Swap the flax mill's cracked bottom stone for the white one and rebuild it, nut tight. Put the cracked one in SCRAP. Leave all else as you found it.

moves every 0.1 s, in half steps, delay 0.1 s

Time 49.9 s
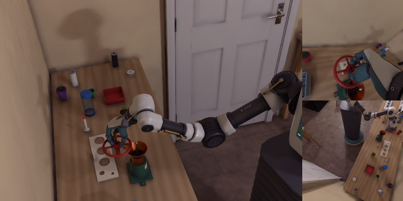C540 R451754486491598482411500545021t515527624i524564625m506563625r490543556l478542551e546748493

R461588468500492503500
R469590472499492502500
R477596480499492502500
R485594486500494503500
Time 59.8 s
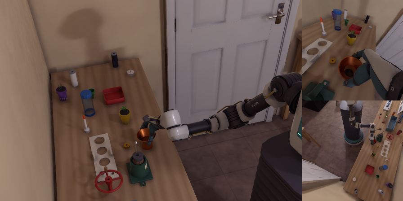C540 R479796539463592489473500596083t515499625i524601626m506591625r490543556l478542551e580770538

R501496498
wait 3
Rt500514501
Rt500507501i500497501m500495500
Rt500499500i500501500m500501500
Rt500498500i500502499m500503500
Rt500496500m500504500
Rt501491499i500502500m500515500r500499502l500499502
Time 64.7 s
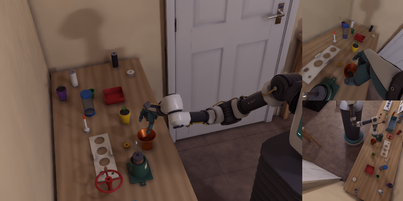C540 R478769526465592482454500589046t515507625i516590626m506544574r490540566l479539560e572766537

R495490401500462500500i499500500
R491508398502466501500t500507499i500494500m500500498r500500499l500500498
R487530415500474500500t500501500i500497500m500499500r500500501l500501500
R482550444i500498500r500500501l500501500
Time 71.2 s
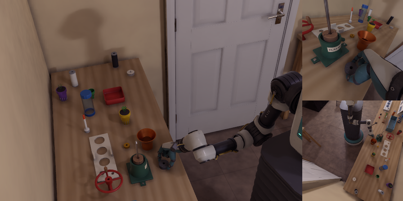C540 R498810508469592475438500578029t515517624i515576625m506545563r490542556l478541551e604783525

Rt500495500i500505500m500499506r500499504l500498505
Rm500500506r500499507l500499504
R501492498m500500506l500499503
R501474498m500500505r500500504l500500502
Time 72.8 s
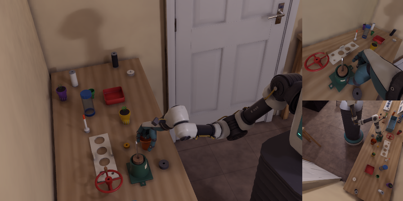C540 R476778505466589469433500575037t515511624i515582625m506543574r490540566l478539559e576775522

R483554480
R486542482
R490532487
R493516492
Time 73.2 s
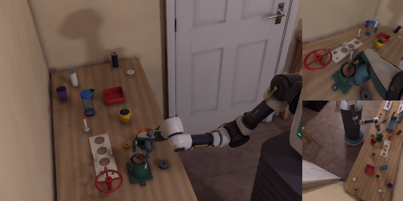C540 R471788502466589469434501575037t515511624i515582625m506543574r490540566l478539559e578776516

R500504497
hold
hold
R504494498t500505500i500495500
R504494498
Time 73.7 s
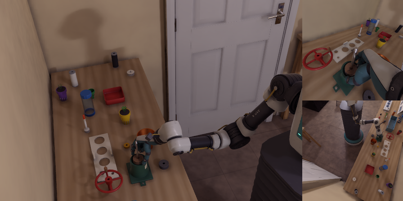C540 R471790501466589469434500575037t515511624i515582625m506543574r490540566l478539559e578776516

Rt500505500i500495500
R503496500t500504500i500495500
Rt500503500i500495500
Rt500503500i500495500
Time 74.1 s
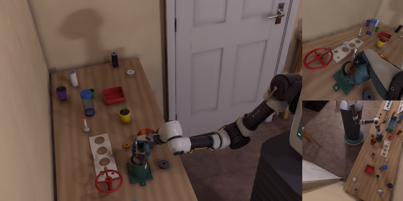C540 R471790501466589469434500575028t515517624i515576625m506543574r490540566l478539559e578776516

Rt500500501i500498500
Rt500504500i501494499m500500499r500500499l500500499
Rt501509499i502490498m500500497r500500497l500500497
Rt501511498i502488498l501500497
Ri501489498m500500497r500500497
Rt501512498i501488498m500500497r500500497l501501498
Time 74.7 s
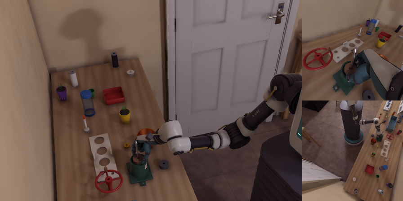C540 R471790501466589469434500575026t515518624i516574625m506544572r490540563l479539557e578776516

Rm500500497l501500498
R503484500m500500497r500500497l500500498
R503466500m500500497r500500497l500500498
R501444498
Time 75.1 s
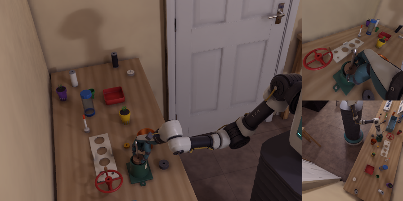C540 R471787501466589469434500575026t515518624i515574625m506544568r491540560l479540554e577776516

R502430497m500500497r499501497l500501498
R504422498
R503420500
R503420500i501487498m500501498r500501499l500501499
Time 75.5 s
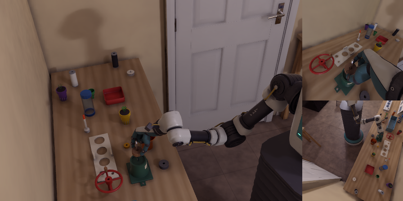C540 R471775501465589469434500575026t515519624i515574625m506544565r490541557l479541552e573774516

R503420500
R504424498
R504436498r500501499
R504454498
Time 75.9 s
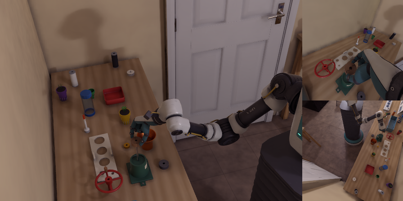C540 R471759501465589469434500575026t515518624i515574626m506545563r490542557l478542551e564768514

R503476500
hold
hold
hold
R502482497
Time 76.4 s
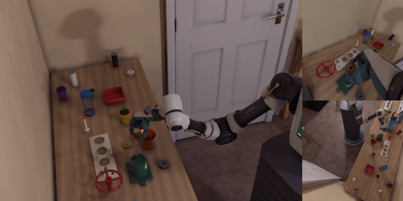C540 R471756501466589469434500575026t515518624i515574626m506545563r490542556l478542551e563767514

R504470498
R504472498
hold
hold
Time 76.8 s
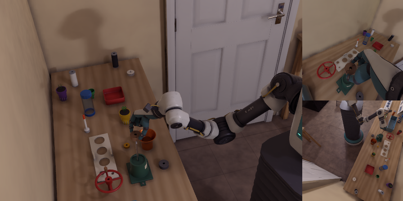C540 R471753501466589469434500575026t515518624i515574626m506545563r490542556l478542551e561766513

hold
B500499500
B499495499
B498489499
B497483498
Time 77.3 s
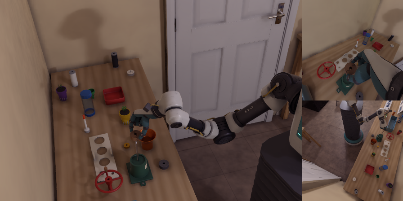C540 R471753501466589469434500575026t515518624i515574626m506545563r490542556l478542551e561766514

B496477498
B495472497
B494468497
B494463496
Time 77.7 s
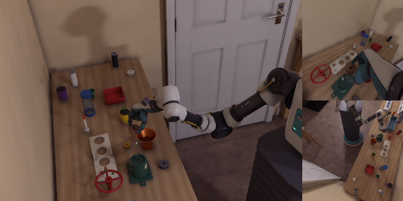C540 R469753514465589469434500575026t515518624i515574626m506545563r490542556l478542551e558765527

B493459495
B492456495
B491454495
B491451495
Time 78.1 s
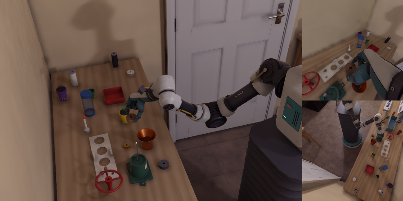C540 R465753530465589470435500576026t515518624i515574626m506545563r490542556l478542551e555765541

B491449494
B491449494
B491449494
B491449495
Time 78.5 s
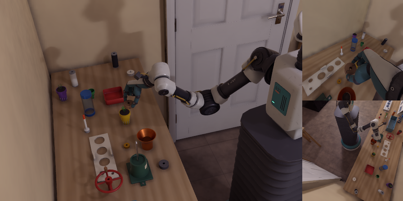C540 R461753554465589470437500577026t515518624i515574626m506545563r490542556l478542551e551765562

B491451495
B491453495
B492456495
B493458495
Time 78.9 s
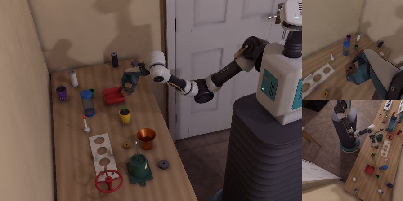C540 R457753579464589471438500578026t515518624i515574626m506545563r490542556l478542551e547766588

B494462496
B494466496
B495471497
B496477497
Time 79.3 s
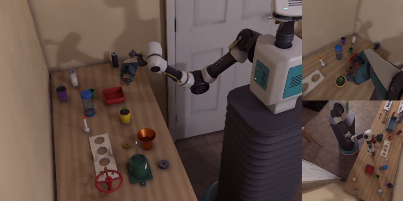C540 R454753595464589471439500579026t515518624i515574626m506545563r490542556l478542551e545766600

B497482498
B497487499
B499493500
hold
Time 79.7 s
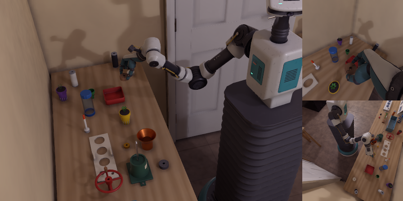C540 R453753604464589472439500579026t515518624i515574626m506545563r490542556l478542551e543766609

hold
hold
hold
hold
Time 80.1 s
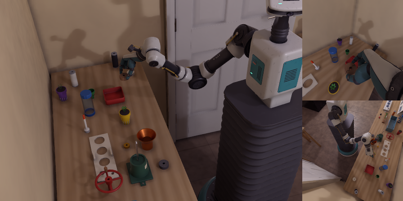C540 R453753604464589472439500579026t515518624i515574626m506545563r490542556l478542551e543766610

R487492520500502500500
R470490540500504500500
R454508561500506500500
R447534573500508500500
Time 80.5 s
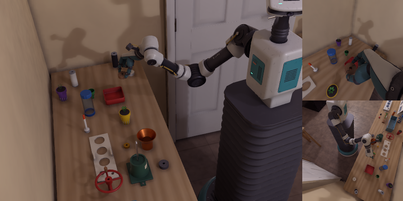C540 R448752609463589472441500580026t515518624i515574626m506545563r490542556l478542551e541762615

R446554575502510501500
R450566570500512503500
R457582560500512503500
R464590551500512503500
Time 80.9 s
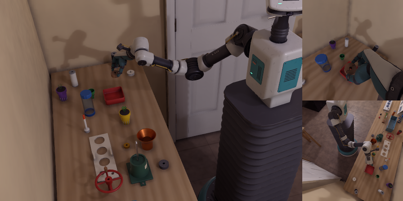C540 R437765625461589475446501584026t515518624i515574626m506545563r490542556l478542551e541760622

R472598537502510501500
R480602527502510501500
R489592514500508500500
R498570506
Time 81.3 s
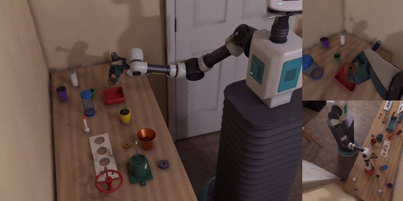C540 R431783632460589478452500588026t515518624i515574626m506545563r490542556l478542551e542761620

R503538500
R504512498502502501500
hold
hold
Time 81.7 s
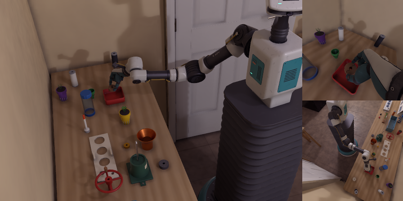C540 R431793633459589478454500589026t515518624i515574626m506545563r490542556l478542551e543763618

hold
R504518498
R505540496
R507556498
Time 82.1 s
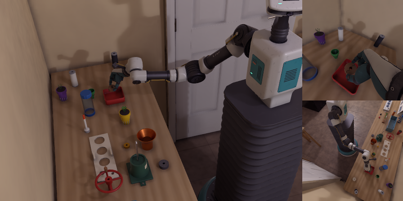C540 R431796633459589479454500589026t515518624i515574626m506545563r490542556l478542551e543764617

R504552498
R504544498
R502530497
R503512500
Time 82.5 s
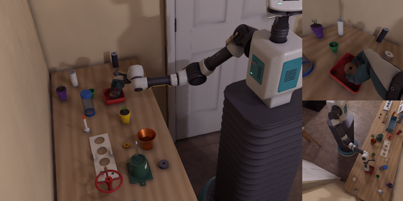C540 R431807633459589479454500589026t515518624i515574626m506545563r490542556l478542551e544765615

hold
hold
hold
R501498498t501509499i501491499
Rt500503500i500497500
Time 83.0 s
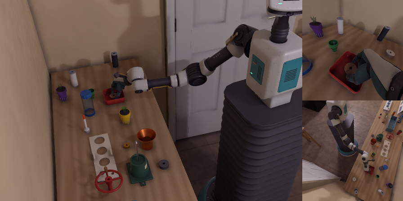C540 R431808633459589479454500589026t515518624i515574626m506545563r490542556l478542551e544765615

Rt500499500i500501500
R504498498t500497500i500503500
Rt500495500i500505500
Rt500494500i500506500m500499505r500500503l500499501
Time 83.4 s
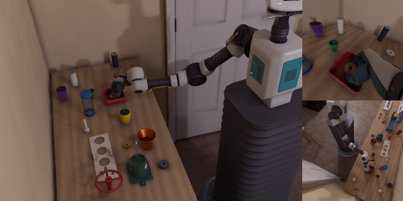C540 R431808633459589479454500589031t515515624i515577626m506545563r490542556l478542551e544765615

Rt500497500i500504500m500500506r500499504l501498505
Rm500500506r500500505l500499504
R503492500m500500506r500499504l500499503
R503482500m500499505r500500504l500500503
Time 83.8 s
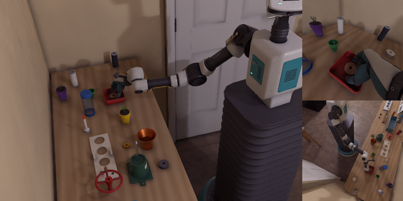C540 R431808633459589479454500589036t515512624i515581626m506544570r490542561l478540555e544765615

R503470500r500500502
R503460500m500500502r500500502
R505452504r500500502l500500502
R515442524499504502500
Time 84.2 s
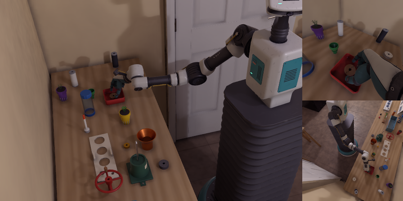C540 R431801633459589479454500589035t515512624i515581626m506543574r490541564l478540558e544764617

R528440546500508500500r500499501
R541450568500510500500r500499501l501499501
R546462582500514500500
R550476590500516500500
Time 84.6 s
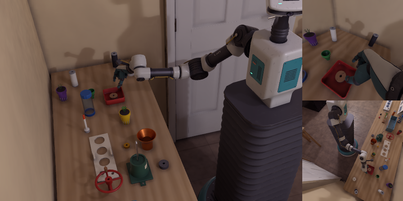C540 R438792646457589482461500592035t515512624i515581626m506544574r490540566l479539560e549763630

R550482590500518500500
R551488591500518500500
R550492590500518500500
R549496592500518500500
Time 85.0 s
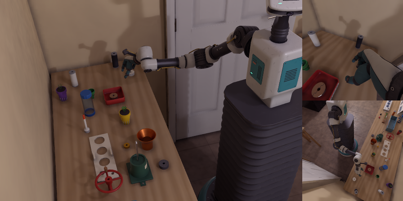C540 R448790665455588487473500596035t515512624i515581626m506544574r490540566l479539560e558758647

R546500592500518500500
R545508594500516500500
R541514588500514500500
R528522569500510500500
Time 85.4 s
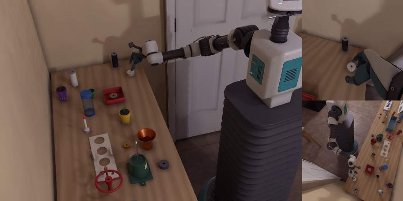C540 R457792684454588492484500599035t515512624i515581626m506544574r490540566l479539560e565748660

R514526548500506500500
R504520521
R501506506501502498500
hold
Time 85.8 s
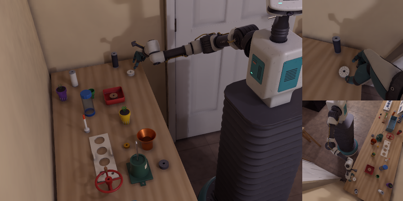C540 R458796691454588493486501599035t515512624i515581626m506544574r490540566l479539560e566748660

hold
hold
R494512495t500498500i500502500
R485528494
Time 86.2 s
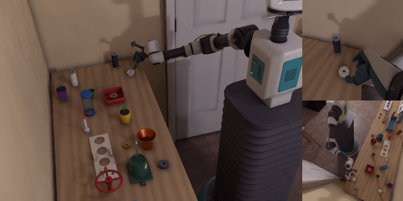C540 R458797691454589494487500599036t515512624i515581626m506544574r490540566l479539560e565750658

R480540490
R479542492
R480538493
R485530494
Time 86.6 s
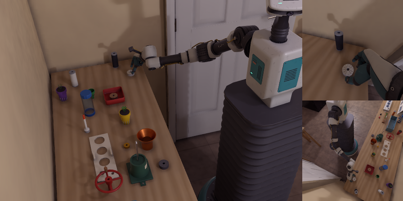C540 R453806690455589494487500599038t515511624i515583626m506544574r490540566l479539560e558756648

R492516497
R500504497
hold
hold
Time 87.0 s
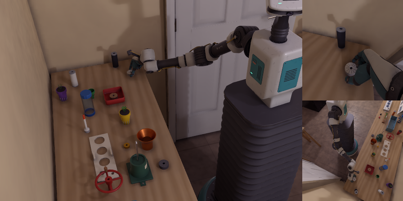C540 R452809689454589494487500599038t515511624i515583626m506544574r490540566l479539560e556757645

hold
Rt500505500i500496500
R501494498
Rt500505500i500496500
Rt500504500i500495500
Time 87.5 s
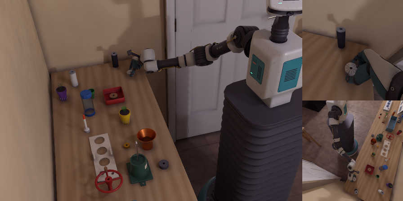C540 R452809689454589494487500599032t515515624i515579626m506544574r490540566l479539560e556757645

R503496500t500504500i500495500
Ri500494500
Rt500504500i500494500
Rt500503499i501496499
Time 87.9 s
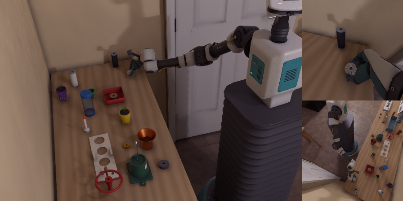C540 R452809690454589494487500599027t515517625i515575626m506544574r490540566l479539560e556757645

Rt500508499i501491498m500500498r500500498l500501498
Rt501514498i502486497m500500497r500500497l501500497
Rt501515497m500500497
Rt501516497i502485497m500500497r500500497l501500497
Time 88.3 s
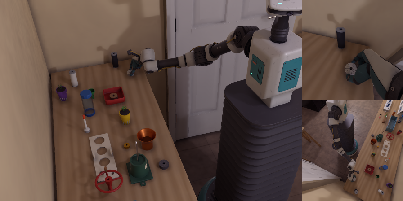C540 R452809690454589494487500599025t515518624i515573625m506544572r490540564l479539558e556757645

Rm500500497r500500497
R502484497m500500497l500500497
R502466497i501485497m500500497r500500497l500500498
R503440500
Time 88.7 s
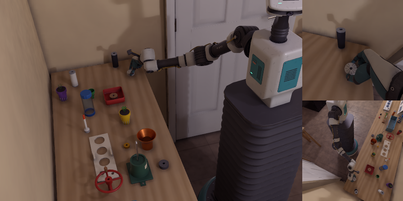C540 R452806689454589494487500599025t515519624i515573625m506544568r491540560l479539554e556757646

R503420500m500500497r500501497l500501498
R503404500
R504402498m500500497l500501498
R502408497m500501498r499501498
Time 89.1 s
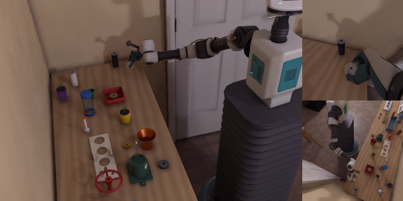C540 R452792690454589494487500599025t515519624i515573625m507544565r491541558l479540552e558752653

R502422497
R502448497
R501472498m500501499r500502499l500501499
R501490498
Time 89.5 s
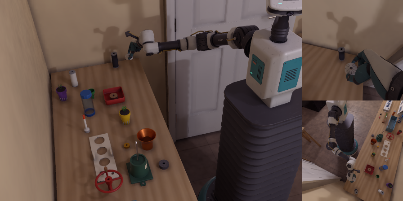C540 R452778689454589494487500599025t515519624i515573625m506545563r490542556l478541551e559743660

hold
hold
B500502500
B502509501
B504520502
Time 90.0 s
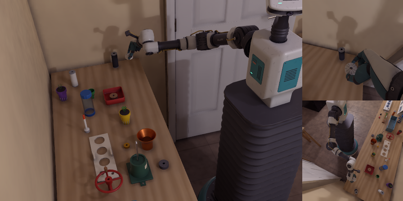C540 R452779689454589494487500599026t515519624i515573625m506546563r490543556l478541551e559743660

B506531503
R504490488502500501500 B507540504
B509548505
B511556506
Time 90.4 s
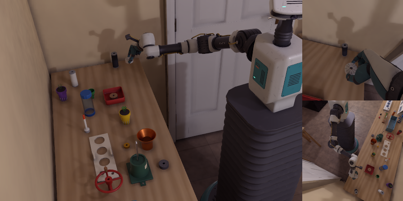C540 R453778674454589493486500599026t515519624i515573625m506546563r490543556l478541551e562743643

B512562506
B512566506
B513568507
B513569507
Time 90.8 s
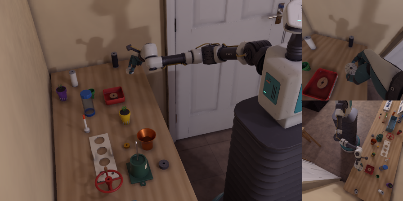C540 R456778644454589493484500599026t515519624i515573625m506546563r490543556l478541551e565743615

B513568507
B512566506
B512562506
B510556506
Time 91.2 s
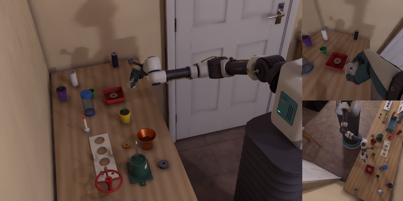C540 R460779613454589492482500598026t515519624i515573625m506546563r490543556l478541551e569743586

B509549505
B507541504
B506531503
B504521502
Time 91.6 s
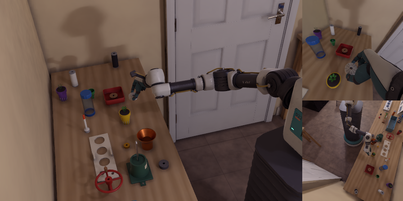C540 R463778591454589491481500598026t515519624i515573625m506546563r490543556l478541551e572743567

B502510501
hold
hold
hold
